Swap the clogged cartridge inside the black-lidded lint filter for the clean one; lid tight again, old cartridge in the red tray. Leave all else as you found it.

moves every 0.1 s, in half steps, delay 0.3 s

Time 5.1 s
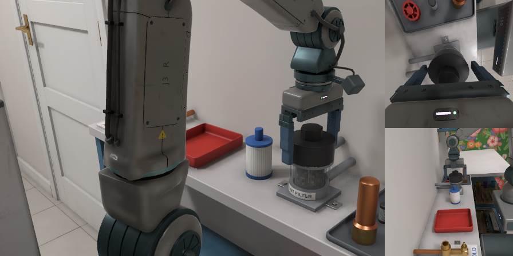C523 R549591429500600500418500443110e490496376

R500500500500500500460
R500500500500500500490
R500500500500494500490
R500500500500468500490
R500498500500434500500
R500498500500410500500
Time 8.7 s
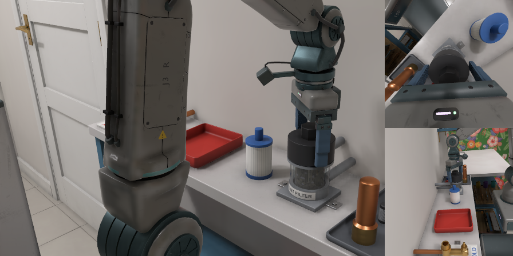C523 R549591429500600500490500600099e490496375

R500500500500596500500
R500500500500604500500
R500498500500606500500
R500498500500606500500
R500500500500606500500
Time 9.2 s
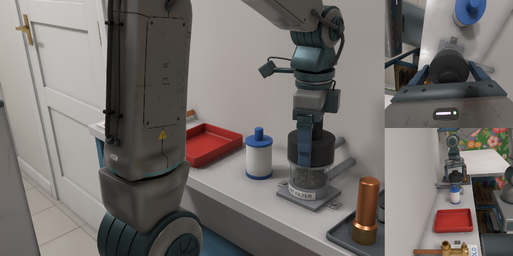C523 R549591429500600500551500586099e490496375

R500500500500606500500
R500500500500606500500
R500500500500606500500
R500500500502606500500
R500500500502606500500
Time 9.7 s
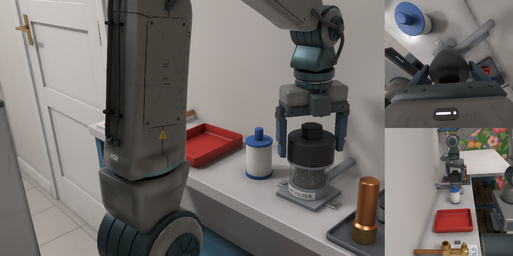C523 R549591429500600500600500494099e490496375

R500500500500606500500
R500500500500606502500
R500500500500606502500
R500500498500606500500
R500500500500606500500
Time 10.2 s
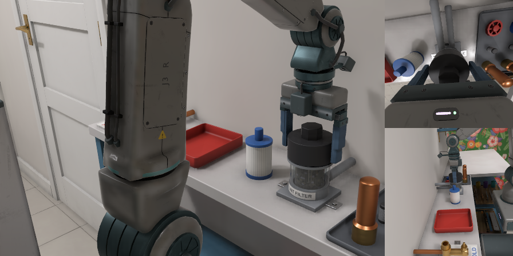C523 R549591430500600500548500413099e490496375

R500500500500608500500
R500500500500608500500
R500500500500606500500
R500498500500606500500
R500500500500606500500
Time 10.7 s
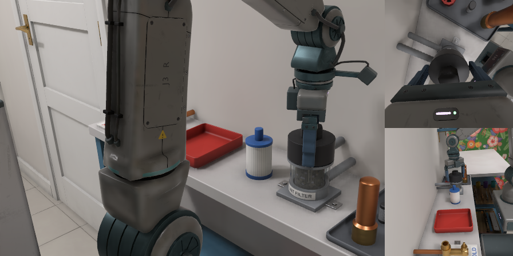C523 R549591429500600500461500408099e490496376

R500500500500606500500
R500500500500600500500
R500500500500590500500
R500500500500564500500
R500500498500530500500
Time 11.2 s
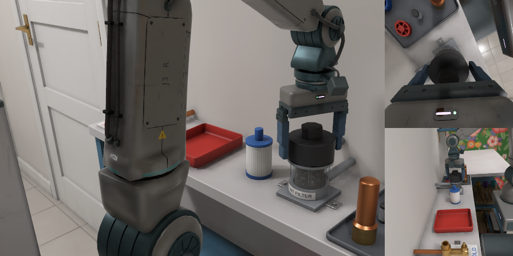C523 R549591430500600500400500492099e490496376

hold
hold
R500500500500498500460
R500500500500498500460
R500500500500500500460
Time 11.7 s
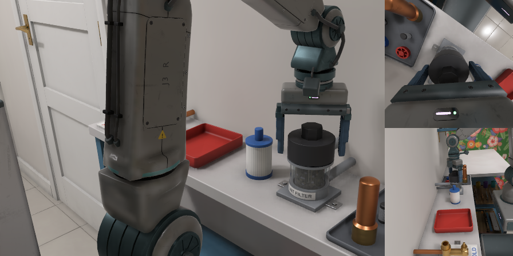C523 R549591429500600500402500521099e490496376

R500500500500500500490
R500498500500482500490
R500498500500450500490
R500498500500422500500
R500498500500404500500
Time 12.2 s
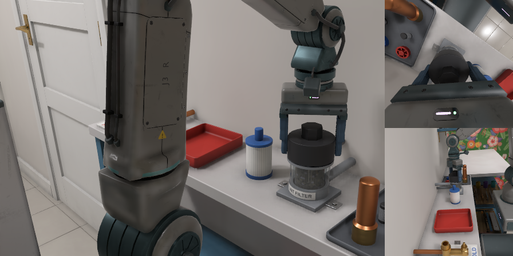C523 R549591429500600500401500515085e490496376

R500498500500396500500
R500498500500394500500
R500498500500394500500
R500498500500394500500
R498498500500394500500
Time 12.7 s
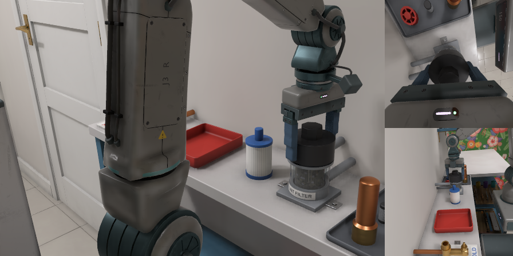C523 R550591429500600500419500442085e490496375

R498498500500394500500
R498498500500394500500
R498498500500394500500
R498498500500394500500
R498498500500394500500
